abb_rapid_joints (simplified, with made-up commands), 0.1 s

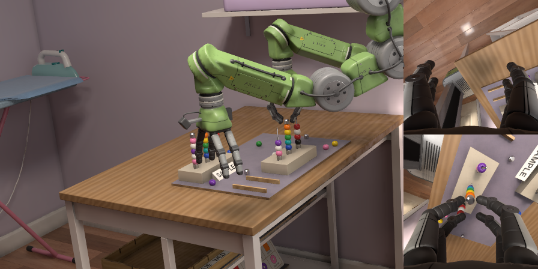R joints -27 -20 76 57 118 150 122, 434 -19 151, -1 0 -100, 92 38 -1, 20, tips 18 -18 146, 18 18 146, -18 18 146, -18 -18 146. L joints 36 -16 72 59 114 155 -135, 408 435 157, 0 0 -100, 84 -54 0, 126, tips 18 74 147, 18 -74 147, -18 -74 147, -18 74 147. Torso joints 690. Base. Camera -432 1773 676, 53 -80 -27, -85 -52 -11
T_ROB_R: MoveAbsJ [-26.9,-20.2,76.5,57.1,117.8,150.4,122.1], v10, fine, tool0;
T_ROB_R: g_MoveTo 19.8;
T_ROB_R: Set_thumb [18.5,-18.0,146.3];
T_ROB_R: Set_index [18.4,17.8,146.1];
T_ROB_R: Set_middle [-18.4,17.8,146.4];
T_ROB_R: Set_ring [-18.4,-18.2,146.2];
T_ROB_L: MoveAbsJ [36.0,-16.0,72.4,58.9,113.8,155.3,-135.0], v10, fine, tool0;
T_ROB_L: g_MoveTo 126.1;
T_ROB_L: Set_thumb [18.4,74.0,146.6];
T_ROB_L: Set_index [18.4,-74.1,146.5];
T_ROB_L: Set_middle [-18.4,-74.1,146.5];
T_ROB_L: Set_ring [-18.4,74.1,146.5];
Set_torso [690.3];
Set_base [0.0,0.0,0.0];

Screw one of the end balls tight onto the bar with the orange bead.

T_ROB_R: MoveAbsJ [-27.2,-19.7,79.7,50.8,122.4,144.4,99.3], v300, fine, tool0;
T_ROB_R: g_MoveTo 20.0;
T_ROB_R: Set_thumb [18.5,-17.8,146.3];
T_ROB_R: Set_index [18.4,17.7,146.0];
T_ROB_R: Set_middle [-18.4,18.1,146.5];
T_ROB_R: Set_ring [-18.4,-18.5,146.3];
T_ROB_L: MoveAbsJ [36.0,-15.4,70.1,60.5,113.8,155.3,-135.0], v100, fine, tool0;
Set_torso [695.5];
